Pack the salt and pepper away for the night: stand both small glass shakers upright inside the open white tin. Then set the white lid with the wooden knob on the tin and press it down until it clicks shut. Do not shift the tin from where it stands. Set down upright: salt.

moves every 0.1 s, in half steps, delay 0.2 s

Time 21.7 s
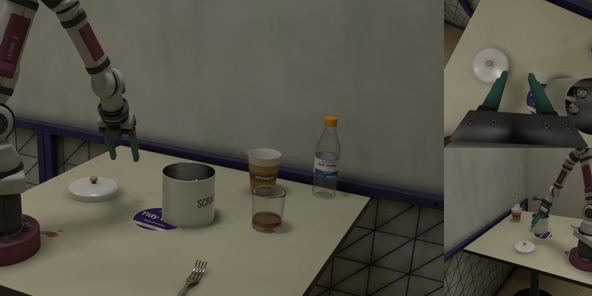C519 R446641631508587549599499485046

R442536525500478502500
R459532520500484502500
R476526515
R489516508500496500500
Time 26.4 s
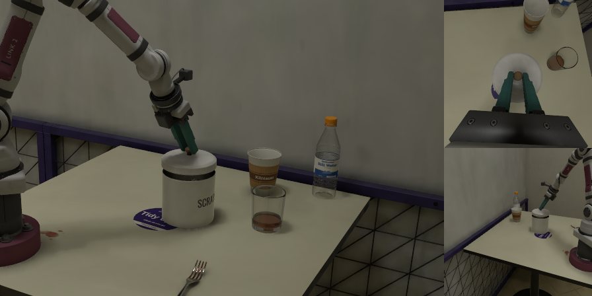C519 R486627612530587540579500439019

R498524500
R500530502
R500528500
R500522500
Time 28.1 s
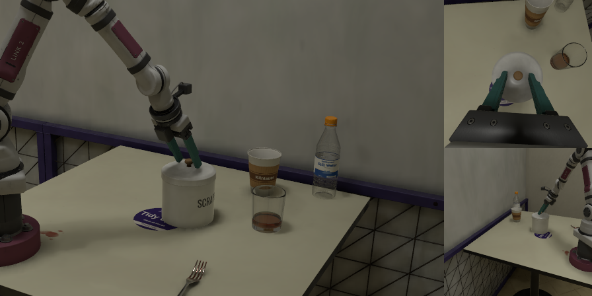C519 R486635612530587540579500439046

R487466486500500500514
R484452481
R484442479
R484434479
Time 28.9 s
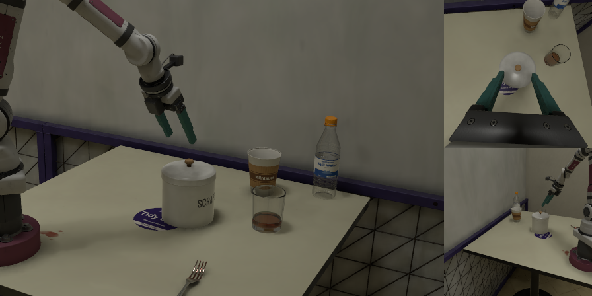C519 R481616605531586540579500439060

hold
hold
hold
hold
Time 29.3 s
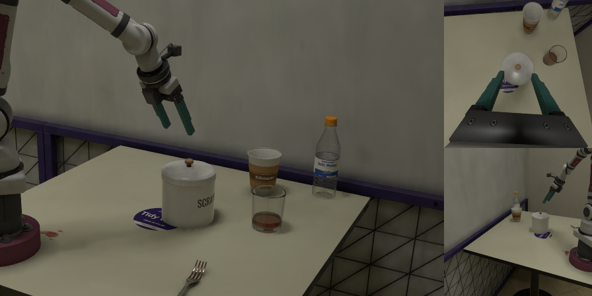C519 R480612604530587540579500439060

hold
hold
hold
hold
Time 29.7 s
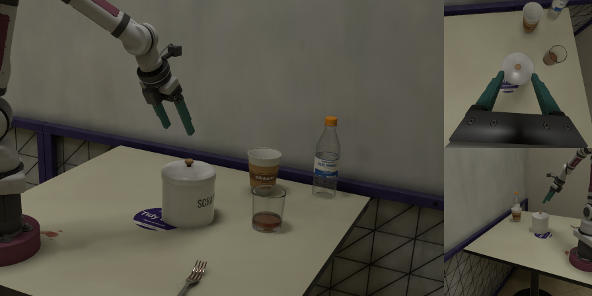C519 R480612604530587540579500439060

hold
hold
hold
hold
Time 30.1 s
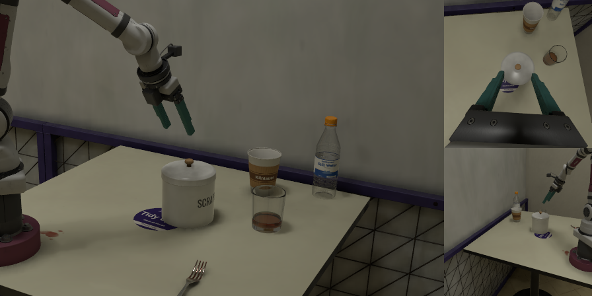C519 R480612604530587540579500439060

done
